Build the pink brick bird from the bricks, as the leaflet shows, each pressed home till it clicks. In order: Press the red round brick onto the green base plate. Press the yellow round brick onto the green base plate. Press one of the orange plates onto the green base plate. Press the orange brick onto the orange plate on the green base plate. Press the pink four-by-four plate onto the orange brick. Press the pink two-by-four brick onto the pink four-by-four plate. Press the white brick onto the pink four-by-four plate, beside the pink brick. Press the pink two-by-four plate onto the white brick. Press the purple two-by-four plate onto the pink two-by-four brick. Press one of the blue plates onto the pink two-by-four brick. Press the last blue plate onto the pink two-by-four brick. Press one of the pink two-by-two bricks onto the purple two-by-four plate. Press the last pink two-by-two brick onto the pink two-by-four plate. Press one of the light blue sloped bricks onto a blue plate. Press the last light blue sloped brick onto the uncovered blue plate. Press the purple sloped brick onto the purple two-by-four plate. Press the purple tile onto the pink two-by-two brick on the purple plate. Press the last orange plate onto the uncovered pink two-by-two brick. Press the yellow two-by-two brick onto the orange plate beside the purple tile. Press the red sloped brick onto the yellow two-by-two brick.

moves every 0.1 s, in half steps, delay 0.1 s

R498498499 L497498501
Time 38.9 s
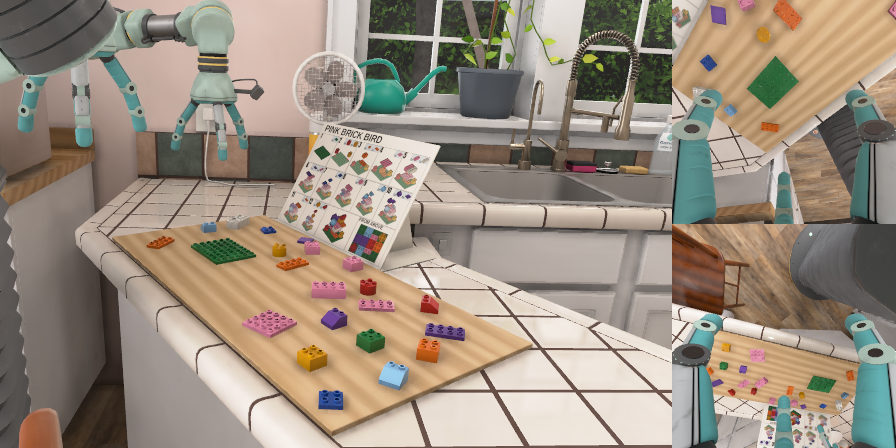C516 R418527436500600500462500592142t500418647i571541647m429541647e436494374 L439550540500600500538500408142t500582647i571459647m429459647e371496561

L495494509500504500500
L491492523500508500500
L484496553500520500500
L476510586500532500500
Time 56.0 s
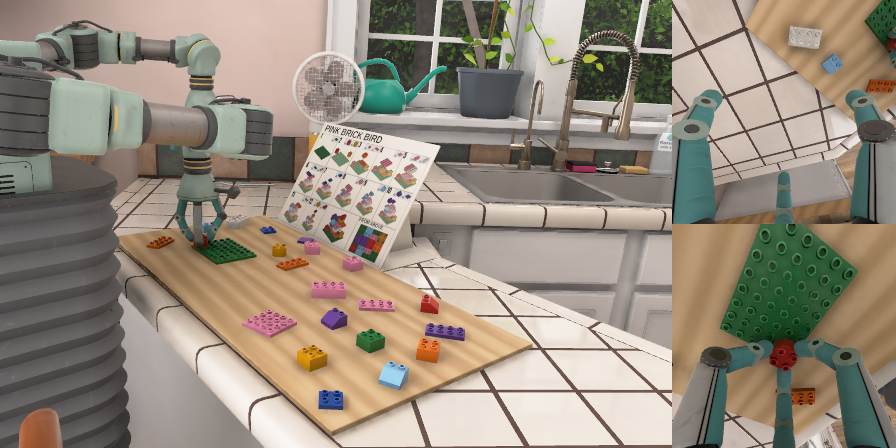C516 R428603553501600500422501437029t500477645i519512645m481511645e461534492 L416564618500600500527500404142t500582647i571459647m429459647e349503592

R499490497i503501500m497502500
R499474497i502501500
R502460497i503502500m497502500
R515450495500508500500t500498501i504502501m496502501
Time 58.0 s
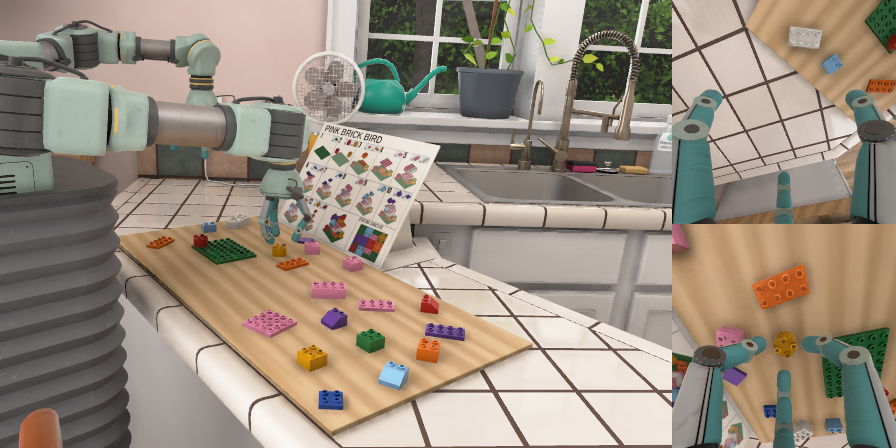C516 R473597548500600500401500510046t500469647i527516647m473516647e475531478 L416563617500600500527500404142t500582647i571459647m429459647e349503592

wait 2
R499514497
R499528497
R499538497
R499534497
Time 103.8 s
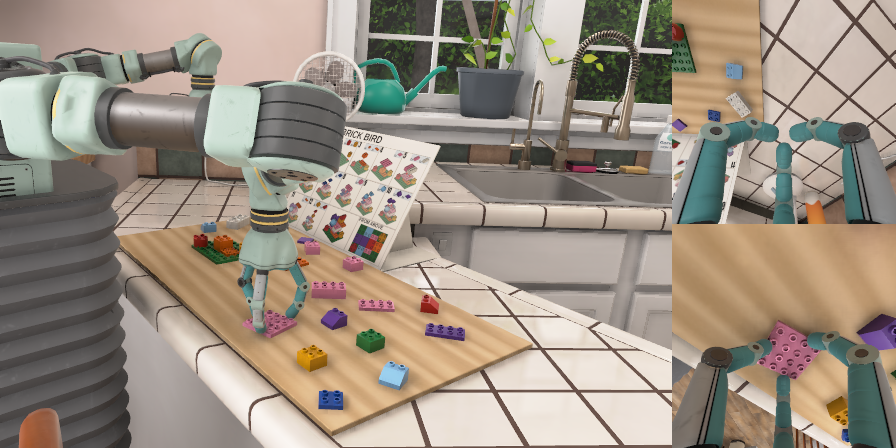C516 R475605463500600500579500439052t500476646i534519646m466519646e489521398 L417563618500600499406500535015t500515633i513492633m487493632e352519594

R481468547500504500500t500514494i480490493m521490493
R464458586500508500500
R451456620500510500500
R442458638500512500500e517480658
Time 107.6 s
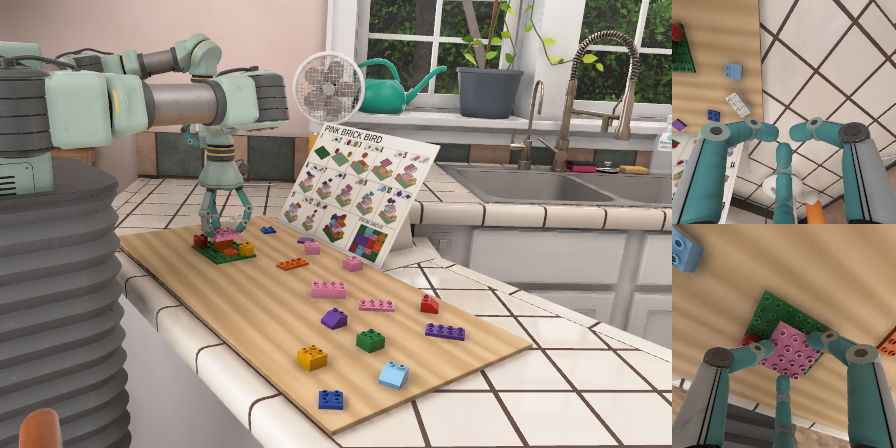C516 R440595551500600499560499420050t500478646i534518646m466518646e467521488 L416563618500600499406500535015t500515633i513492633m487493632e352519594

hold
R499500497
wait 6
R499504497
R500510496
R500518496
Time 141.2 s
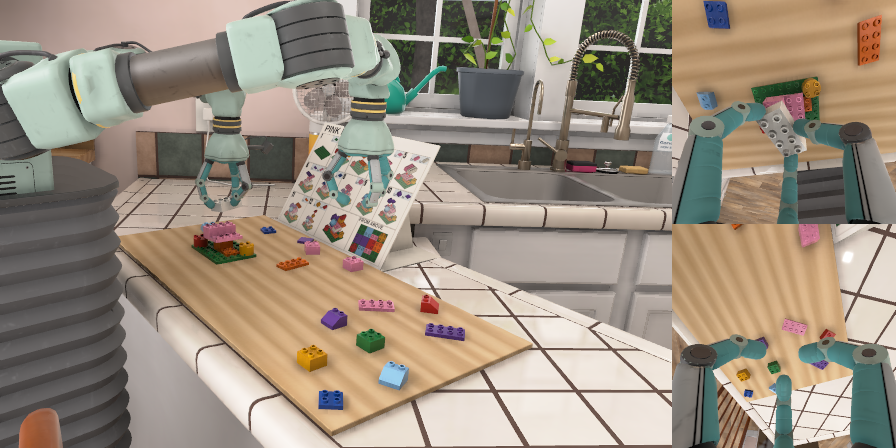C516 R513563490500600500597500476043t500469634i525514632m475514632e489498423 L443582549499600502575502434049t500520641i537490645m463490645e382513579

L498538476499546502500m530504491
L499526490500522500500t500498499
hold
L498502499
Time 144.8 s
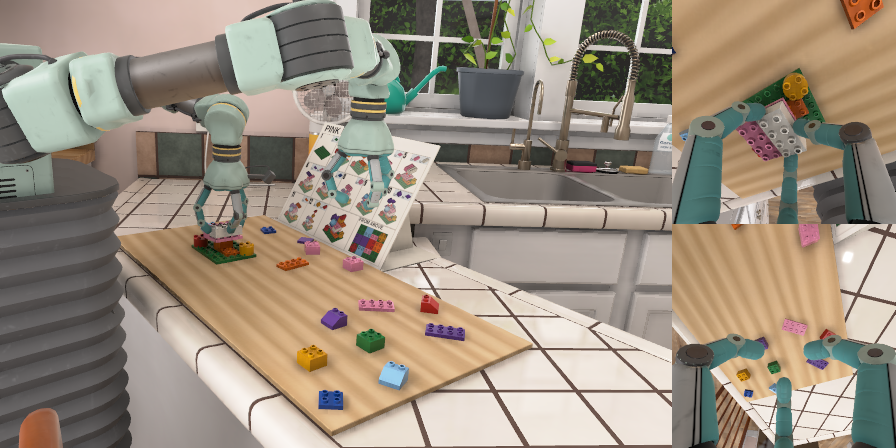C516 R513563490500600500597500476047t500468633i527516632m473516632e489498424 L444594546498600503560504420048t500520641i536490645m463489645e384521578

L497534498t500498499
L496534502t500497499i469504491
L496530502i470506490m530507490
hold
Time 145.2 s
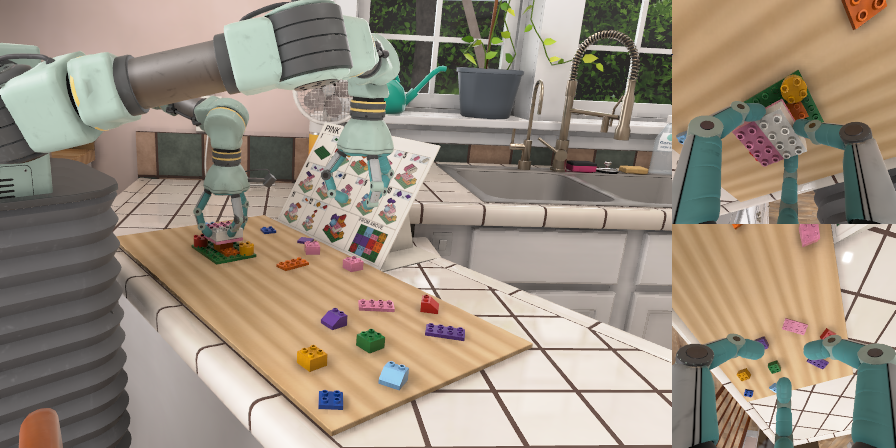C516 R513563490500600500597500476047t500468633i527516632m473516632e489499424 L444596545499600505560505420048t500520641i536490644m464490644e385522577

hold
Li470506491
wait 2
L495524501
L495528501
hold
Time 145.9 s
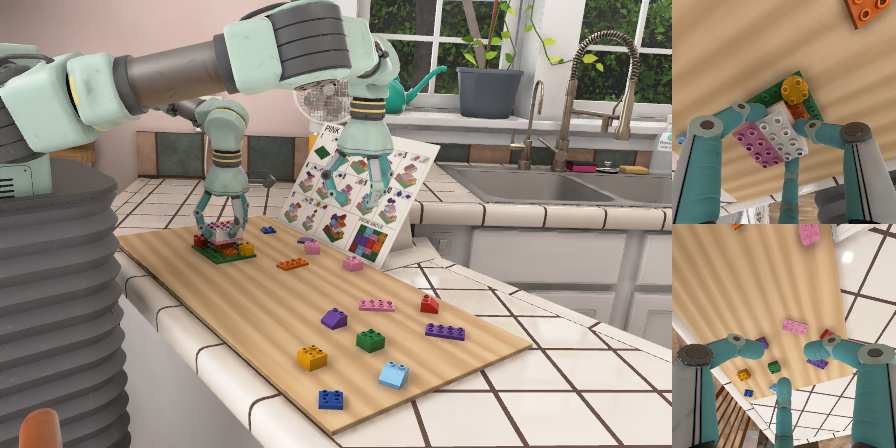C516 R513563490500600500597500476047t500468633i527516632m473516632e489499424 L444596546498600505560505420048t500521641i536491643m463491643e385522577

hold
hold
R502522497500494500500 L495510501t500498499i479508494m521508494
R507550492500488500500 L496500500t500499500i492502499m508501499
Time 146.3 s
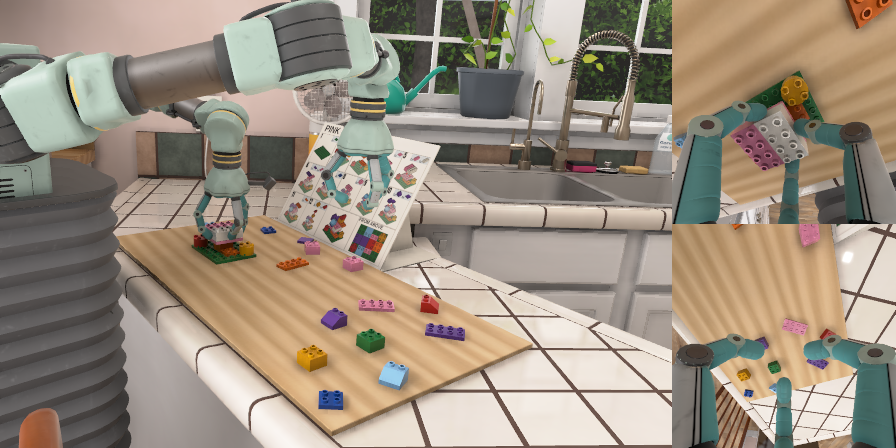C516 R513563490500600500597500476047t500468633i527516632m473516632e489499424 L444597546498600505560505420048t500520641i536491643m463492643e385523577

R515598483500480500500 L497498501t500501500i500499500m500499500
R521630477500476500500 Lt500501500i501498500m499498500
R521648473500474500500 Lt500503500i502497500m498498500
R518644474501474498500 Lt500504500i503497500m498497500
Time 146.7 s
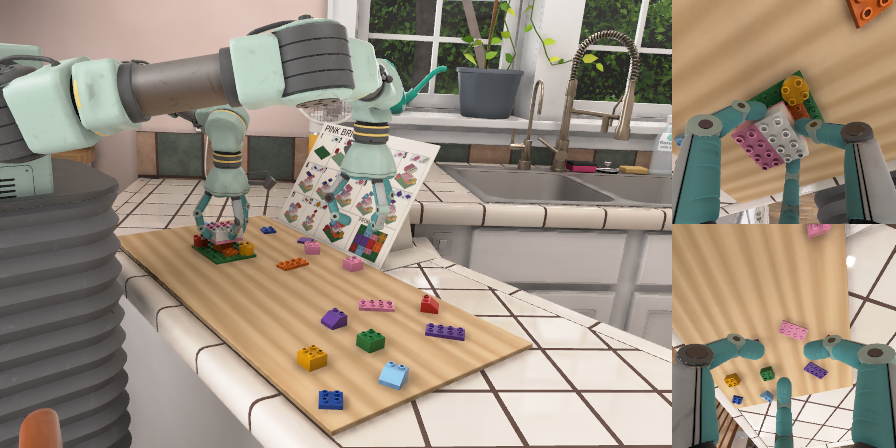C516 R516579488499600500599501487047t500468633i527516632m473516632e491509422 L444597546498600504560505420052t500522641i538491644m460491643e385523577

R512616479501478498500 Lt500518504i508489502m493488502
R508582486501484498500 L496496500t500520505i505488503m493485503
R502544492 L496494500t500518504i501490502m497489502
L496488500i498495501m502495501
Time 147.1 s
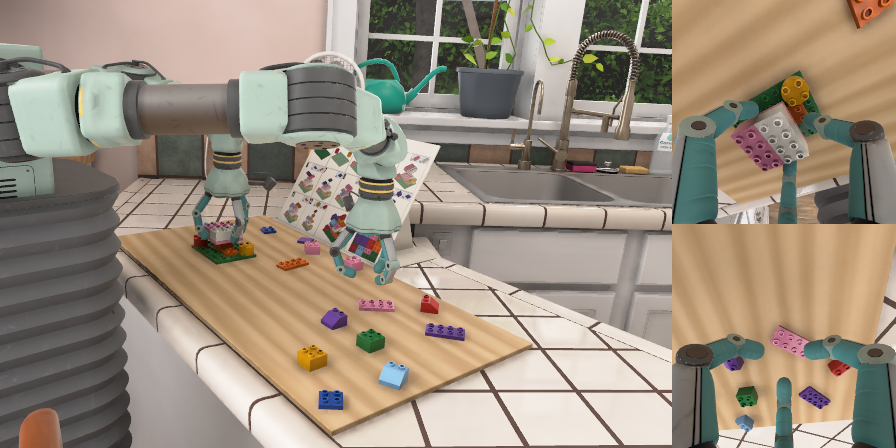C516 R519598484500600500600500498047t500468633i527516632m473516632e492518422 L444597546498600504560504420077t500541645i544480646m454479646e385523577

L497472501t500505500i498498500m504499500
L497456501t500502500i499499500
R497496501 L491444511500492500500i500499500
L480440525500480500500
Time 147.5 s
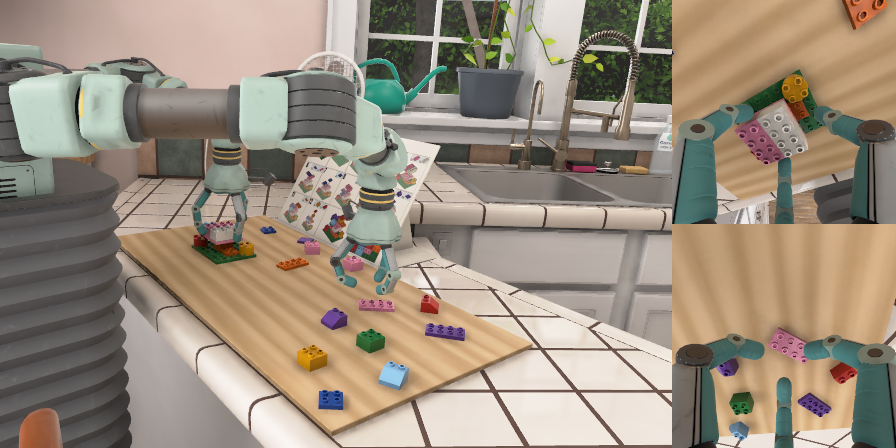C516 R519599484500600500600500499047t500468633i527516632m473516632e492518422 L444593546498600504560504420080t500547646i542477646m458476646e385519578

L463438553499460497500t500501500
L449438577499444497500
L437440595499430497500
L432444601499424497500
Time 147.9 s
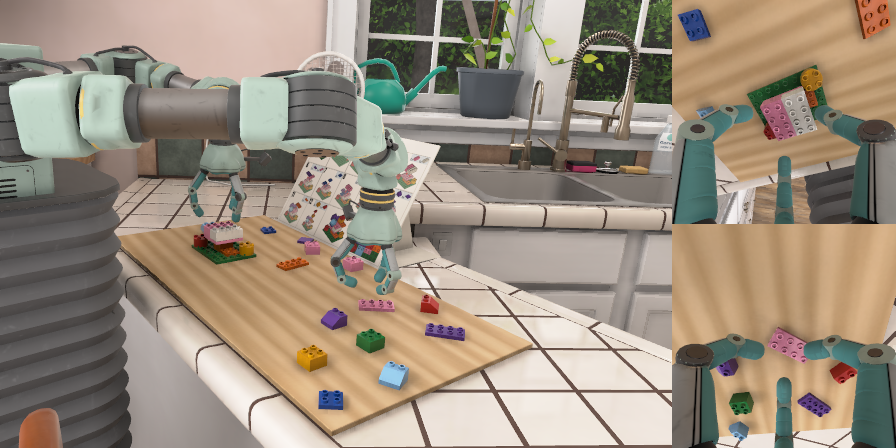C516 R519599484500600500600500499047t500468633i527516632m473516632e492518422 L439583554498600504576504435080t500548646i542477646m458476646e375514584

L431448603499422497500
L429452605499422497500
L431454606499422497500
L430454607499420497500
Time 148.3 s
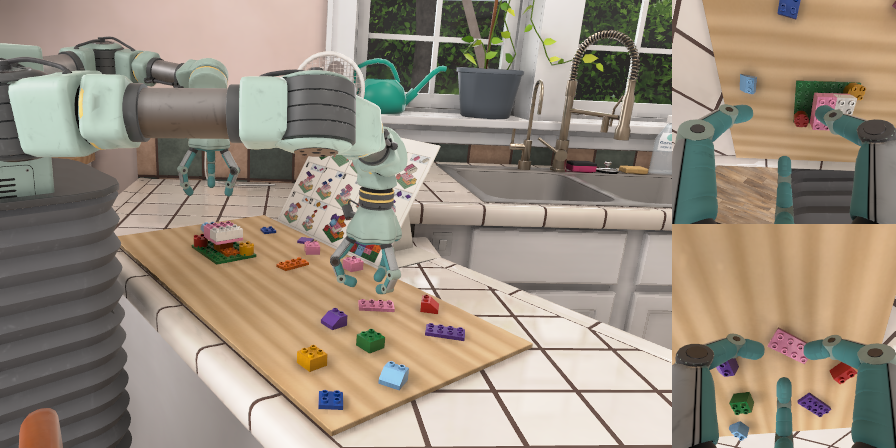C516 R519599484500600500600500499047t500468633i527516632m473516632e492518422 L428575571499600503596502473080t500548646i542477646m458476646e359510591

L429456605499420497500
L429458605499420497500
L429462605499420497500
L428464606498420499500
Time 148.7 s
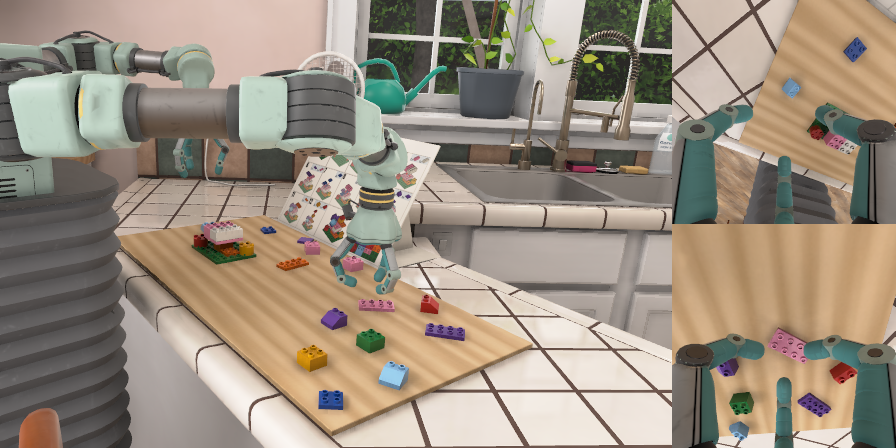C516 R519599484500600500600500499047t500468633i527516632m473516632e492518422 L417568588500600501598500518080t500548646i542477646m458476646e345509594

L430466607498420499500
L430468607500422500500
L433476599500424500500
L438484591500430500500
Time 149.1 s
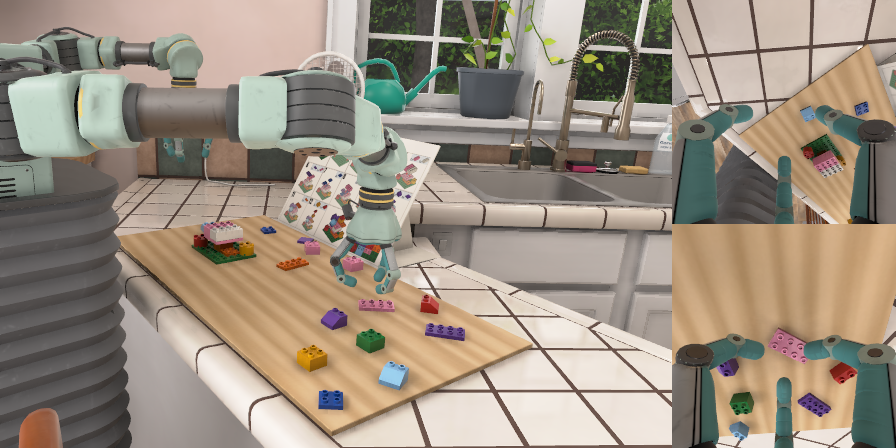C516 R519599484500600500600500499047t500468633i527516632m473516632e492518422 L406563606500600500581500559080t500548646i542477646m458476646e335508595

L451494569500446500500
L466504547500464500500
L483506525500482500500
hold
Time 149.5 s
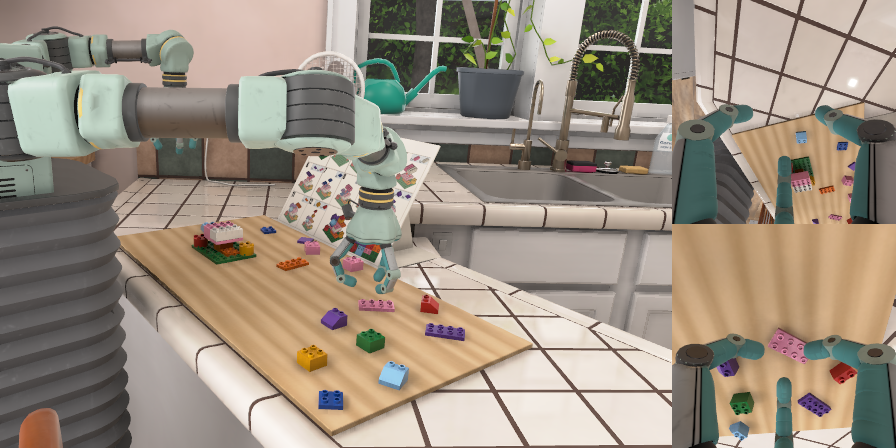C516 R519599484500600500600500499047t500468633i527516632m473516632e492518422 L398563617500600500560500580080t500548646i542477646m458476646e331509596

hold
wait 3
R499498497
L500496496
hold
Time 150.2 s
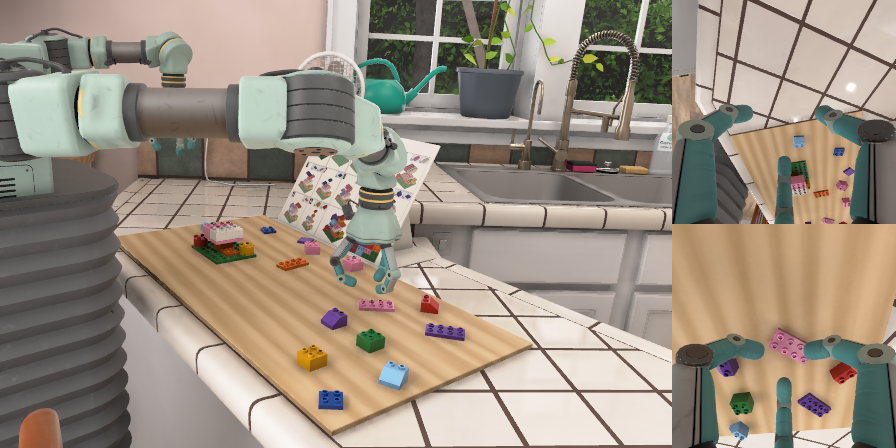C516 R519599484500600500600500499047t500468633i527516632m473516632e492518422 L398563618500600500558500581080t500548646i542477646m458476646e331509596

hold
hold
hold
R498508499 L498498499
R498522499
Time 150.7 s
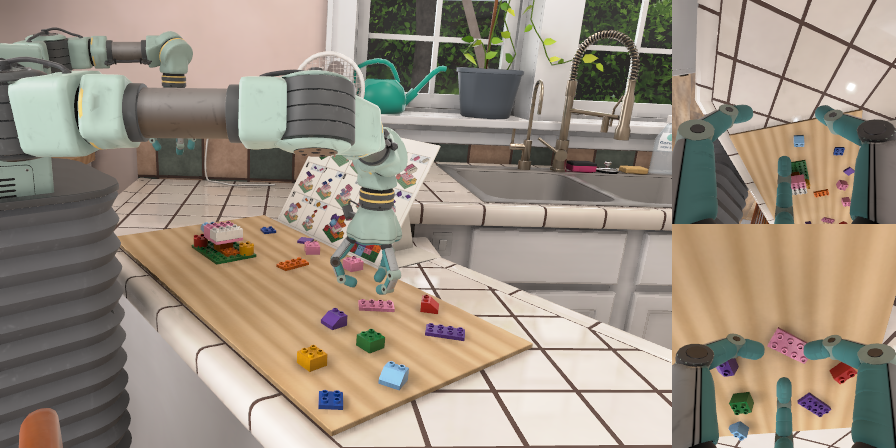C516 R519600484500600500600500499047t500468633i527516632m473516632e492518422 L398563618500600500558500581080t500548646i542477646m458476646e331509596

R498538499
R498546499
R499542497
R499530497
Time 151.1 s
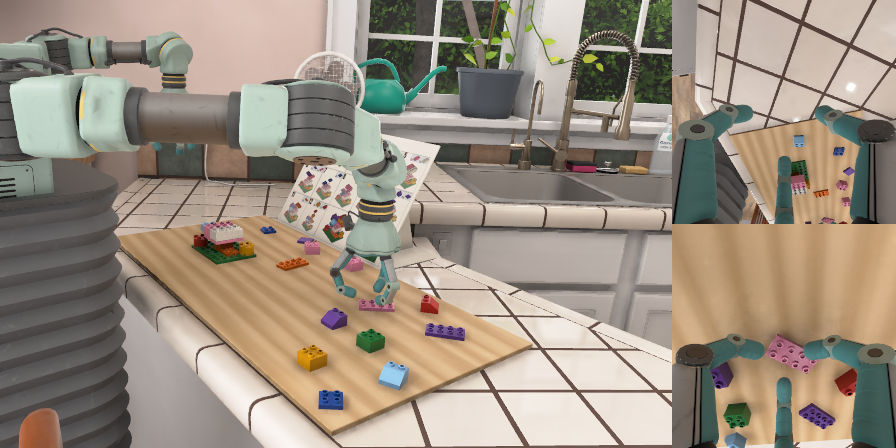C516 R519606484500600500600500499047t500468633i527516632m473516632e492522423 L398563618500600500558500581080t500548646i542477646m458476646e331509596

hold
hold
R498500499
hold
hold
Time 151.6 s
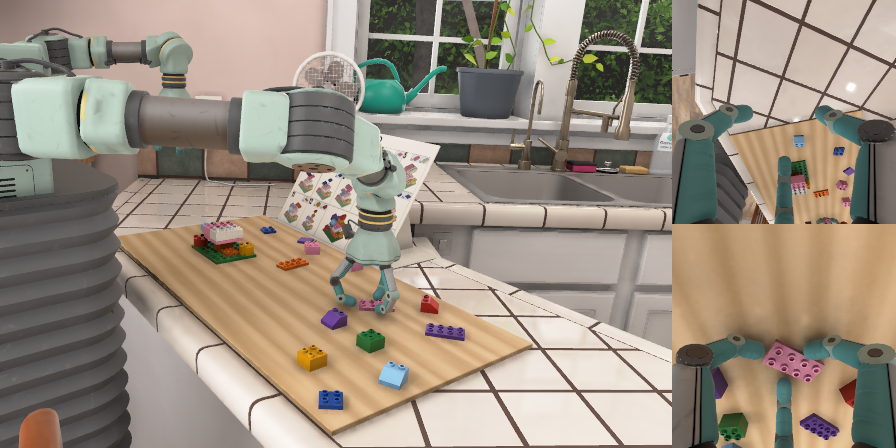C516 R519609484500600500600500499047t500468633i527516632m473516632e492524424 L398563618500600500558500581080t500548646i542477646m458476646e331509596

hold
Rt500504500i496498500m504498500
hold
Ri496498500m504498500
Rt500506500i496498500m504497500
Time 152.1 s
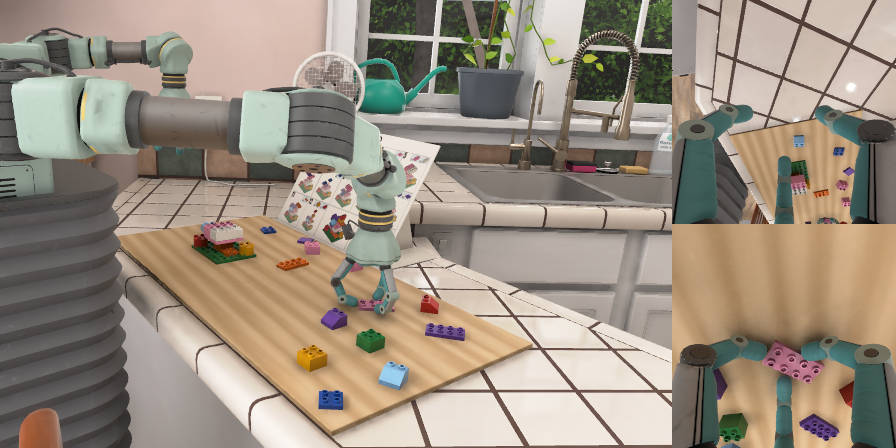C516 R519609484500600500600500499040t500472633i524514632m476514632e492524424 L398563618500600500558500581080t500548646i542477646m458476646e331509596

Ri496498500m504497500
Rt500505500i496498500m504497500
Rt500499500i499499500m501500500
Rt500501498i495497497m505498497
Rt500504497i491495495m509496495
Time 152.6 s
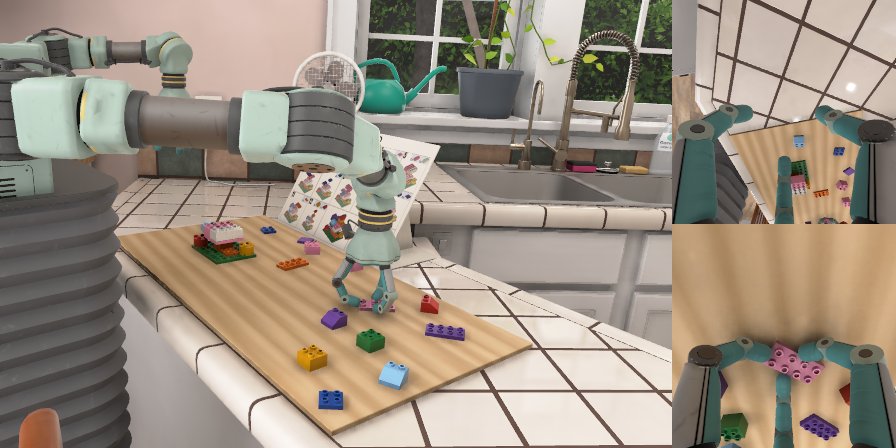C516 R519609484500600500600500499034t500475633i522513633m478512633e492524424 L398563618500600500558500581080t500548646i542477646m458476646e331509596

Rt500506496i489494493m510495493
Ri489495494
hold
Rt500504498m511497495
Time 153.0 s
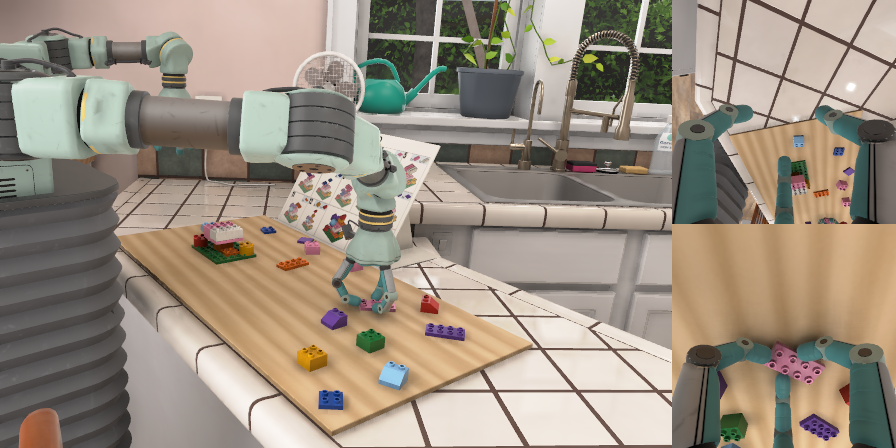C516 R519609484500600500600500499032t500477631i522511632m478510632e492524424 L398563618500600500558500581080t500548646i542477646m458476646e331509596

hold
Rt500503499
Ri488497494
R496494500
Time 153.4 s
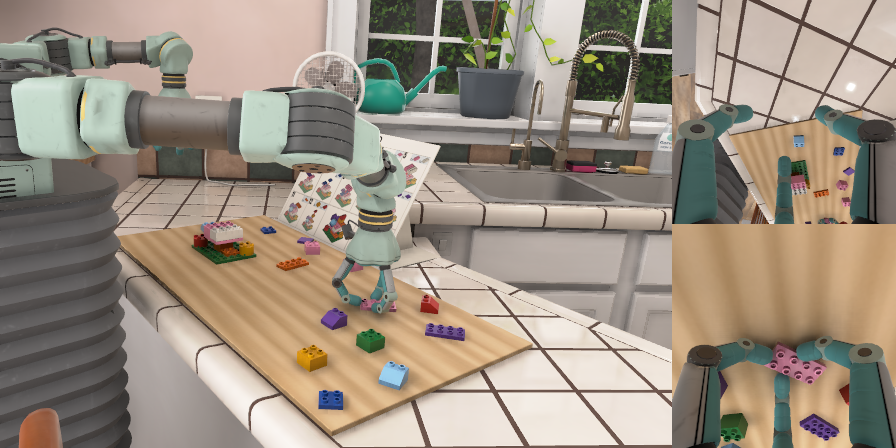C516 R519609484500600500600500499031t500478631i522511633m478510632e492524424 L398563618500600500558500581080t500548646i542477646m458476646e331509596

R483484508500498500500
R466468521500494500500
R434456547500486500500
R406448569502478501500m512499494
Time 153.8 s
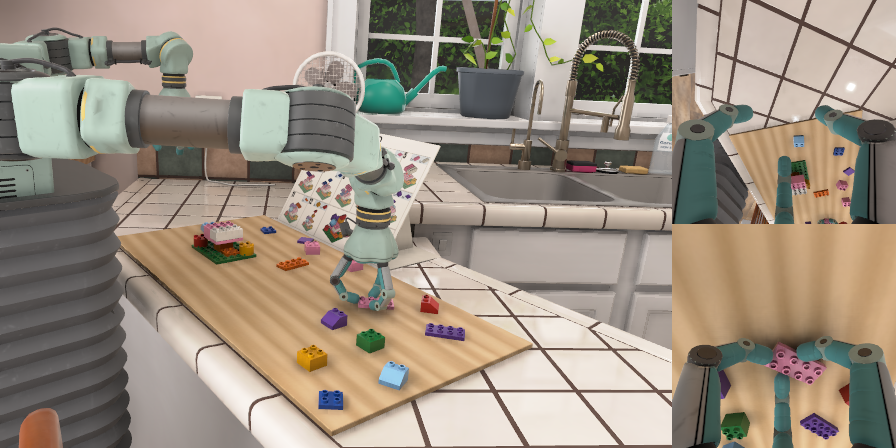C516 R516606486500600500600500501031t500478631i522511633m478510632e492521424 L398563618500600500558500581080t500548646i542477646m458476646e331509596

R382448587502472501500
R373450594502470501500
R367456595500468500500t500502499i487497493
R367460595503468499500
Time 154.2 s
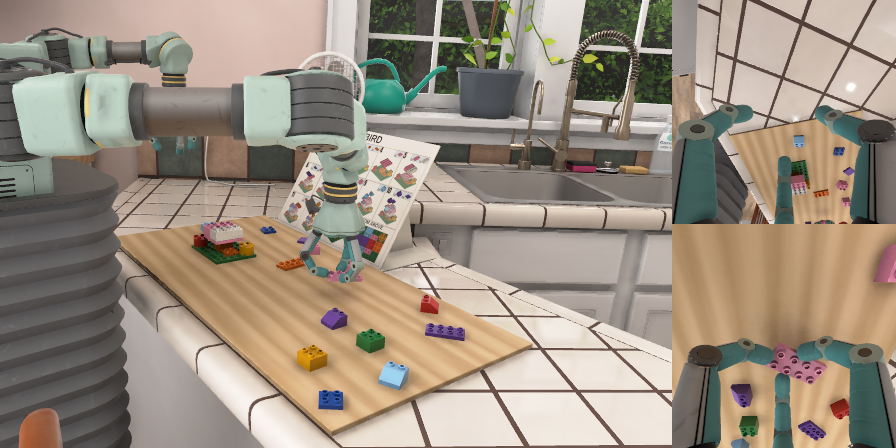C516 R498598500500600501599500516031t500478631i523511633m478510632e492516434 L398563618500600500558500581080t500548646i542477646m458476646e331509596

R366464597503468499500
R367466595502470501500
R366468597502470501500
R366470597502468501500m513499494
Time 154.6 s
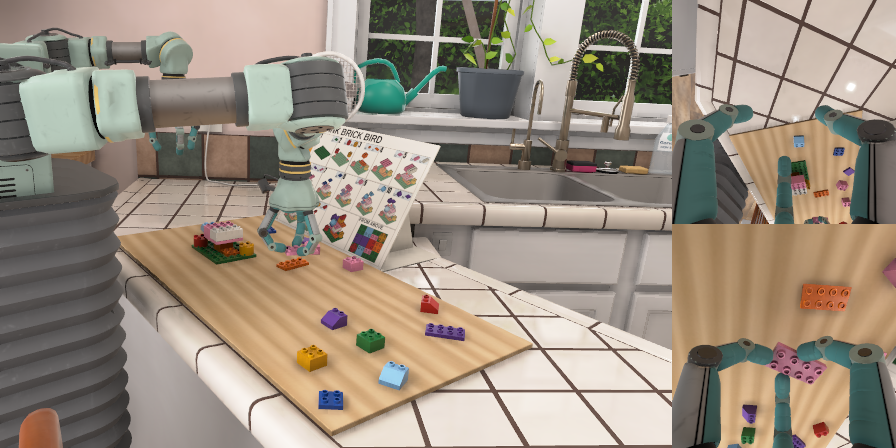C516 R477593516500600501594499533031t500478631i522511633m478510632e488513451 L398563618500600500558500581080t500548646i542477646m458476646e331509596

R366474597502468501500t500501500i487498493
R367478595503468499500
R374486592503470499500
R384492584503472499500
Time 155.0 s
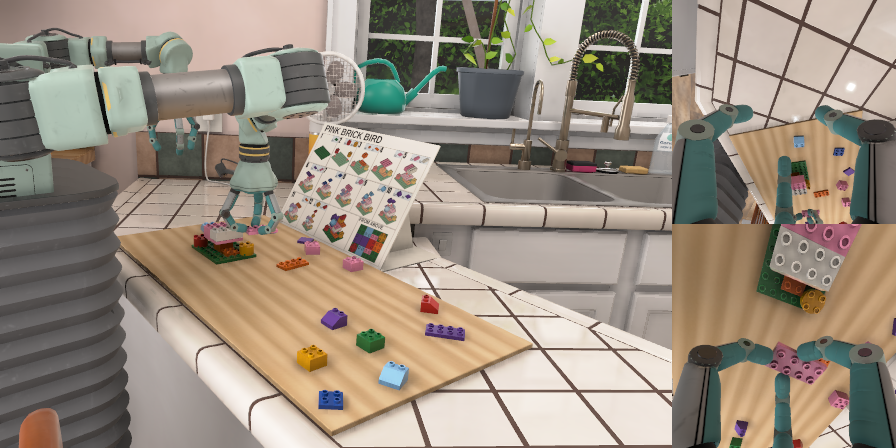C516 R456589532500600502587499549031t500478631i522511633m478510632e479511470 L398563618500600500558500581080t500548646i542477646m458476646e331509596

R410502563502480501500
R437510542502486501500
R470510519
R487506506
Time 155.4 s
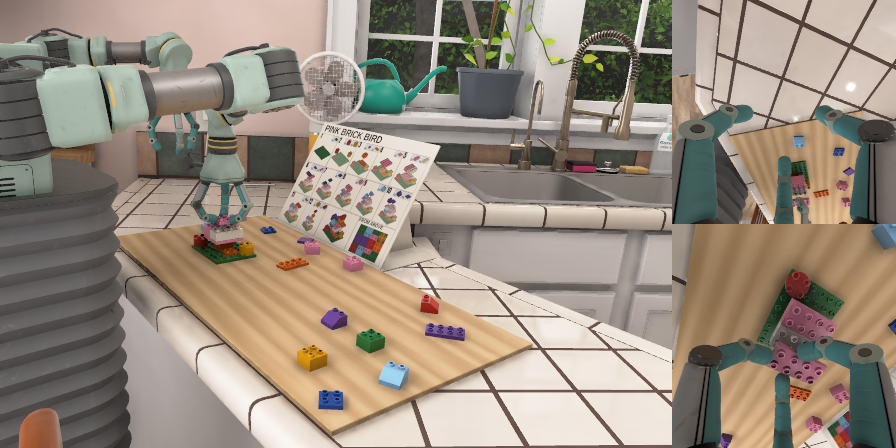C516 R441590543500600502581499559031t500478631i522511633m478510632e472512481 L398563618500600500558500581080t500548646i542477646m458476646e331509596

hold
Rm513500494
hold
hold
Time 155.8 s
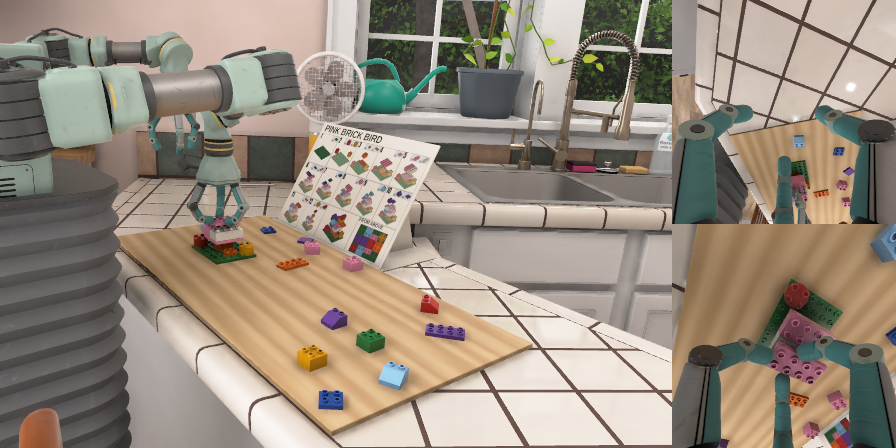C516 R440591543499600503580499559031t500478631i523511633m478511632e472513481 L398563618500600500559500581080t500548646i542477646m458476646e331509596

Rt500500501i486499493
hold
R502498497t500503498i489496494m510496495
hold
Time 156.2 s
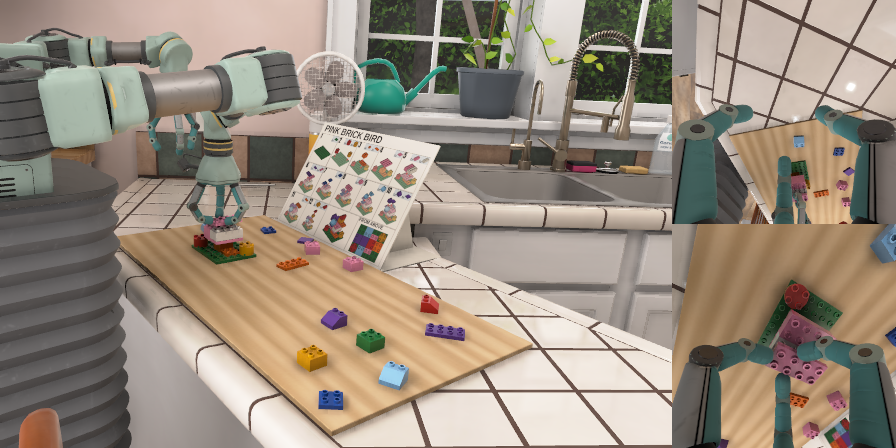C516 R440591544499600503580499559031t500479632i523511633m478511632e472513481 L398563618500600500558500581080t500548646i542477646m458476646e331509596

hold
R500496496m510496494
hold
hold
hold
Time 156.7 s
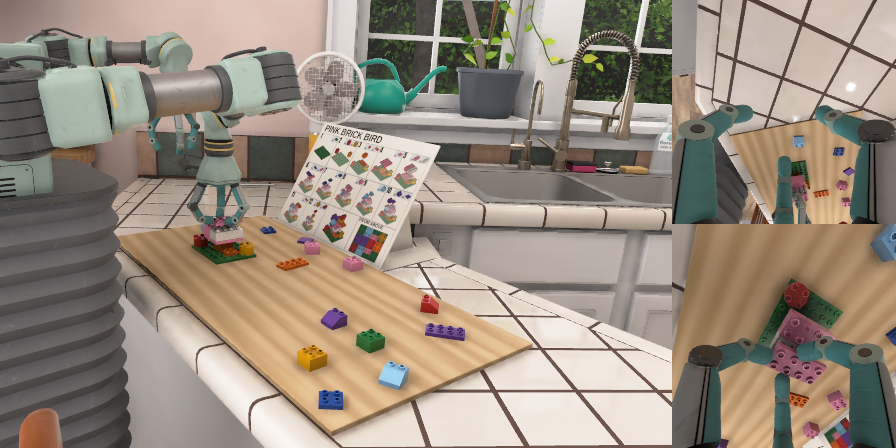C516 R441590543499600503580499559031t500478631i522511632m478510632e472513481 L398563618500600500558500581080t500548646i542477646m458476646e331509596

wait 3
R499504497497500498500m511497494
R499508497494500499500
R499512497
R499510497496500500500
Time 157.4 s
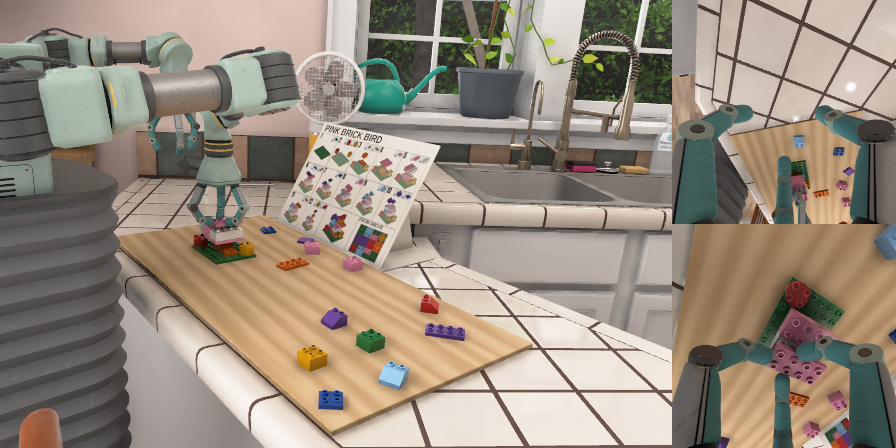C516 R441592543500600500580500559031t500478631i522511632m478510632e471513482 L398563618500600500558500581080t500548646i542477646m458476646e331509596

R499508497
R499506497
R499504497
R499504497
